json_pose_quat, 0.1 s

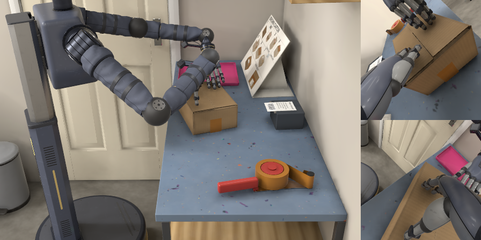R 462 -220 123, -13 -2 -99, 13 99 -3, 96, tips 15 -12 123, 21 106 124, 6 107 125, -15 105 122, -28 104 102. L 612 -57 80, -2 -9 -100, 28 96 -9, 30, tips 56 -104 74, 26 -142 98, 5 -155 100, -18 -145 98, -40 -124 85. Base. Camera -173 -1654 889, 33 81 -49, 92 -39 -4
{"right": {"position": [0.462, -0.220, 0.123], "rotation": [0.064, -0.066, -0.996, 0.012], "gripper": 0.096, "thumb": [0.015, -0.012, 0.123], "index": [0.021, 0.106, 0.124], "middle": [0.006, 0.107, 0.125], "ring": [-0.015, 0.105, 0.122], "little": [-0.028, 0.104, 0.102]}, "left": {"position": [0.612, -0.057, 0.080], "rotation": [0.002, -0.143, -0.989, 0.046], "gripper": 0.030, "thumb": [0.056, -0.104, 0.074], "index": [0.026, -0.142, 0.098], "middle": [0.005, -0.155, 0.100], "ring": [-0.018, -0.145, 0.098], "little": [-0.040, -0.124, 0.085]}, "base": [0.000, 0.000, 0.000]}

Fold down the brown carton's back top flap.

{"right": {"position": [0.465, -0.221, 0.113], "rotation": [0.070, -0.070, -0.995, 0.023], "middle": [0.004, 0.106, 0.125], "ring": [-0.014, 0.106, 0.122]}, "left": {"position": [0.614, -0.055, 0.080], "rotation": [0.004, -0.141, -0.990, 0.022], "gripper": 0.013, "index": [0.024, -0.140, 0.100], "middle": [0.006, -0.143, 0.112], "ring": [-0.018, -0.144, 0.100], "little": [-0.040, -0.125, 0.084]}}
